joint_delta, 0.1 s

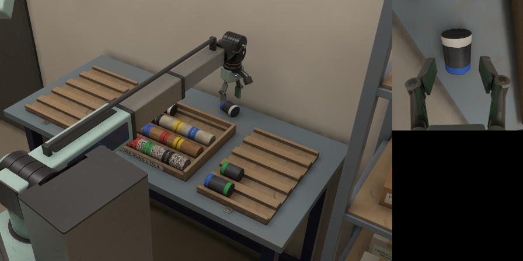R joints 86 91 211 211 0 -91 107, 111 -880 49, 0 0 -100, 22 98 0, 60. Torso joints 643. Base. Camera -827 426 1082, 52 -61 -60, -76 -65 1

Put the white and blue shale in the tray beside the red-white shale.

R500483500500500517500500 B500500500
